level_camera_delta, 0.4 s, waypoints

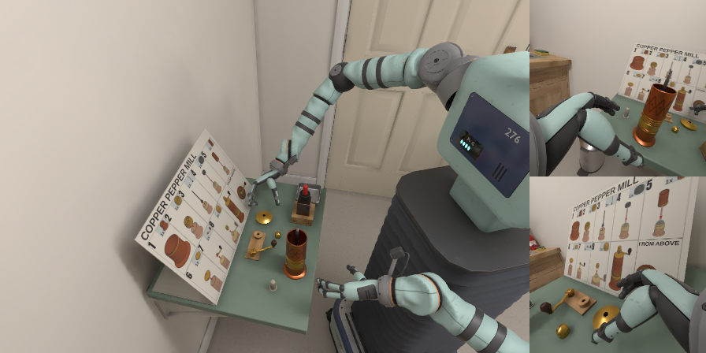R -29 782 668, 2 57 -82, -100 0 -2, 67, tips 12 -5 104, 18 85 105, 4 65 101. L 150 724 379, -38 57 73, 89 0 46, 76, tips 12 5 105, 20 -83 105, 5 -84 105. Base. Camera 1686, -2 70 71, 100 3 0

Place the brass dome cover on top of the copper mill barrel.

R500500500500500500493t500495499i496504499m501472462 L500500500500500500501t501500500i500500500m500499500 B500500500
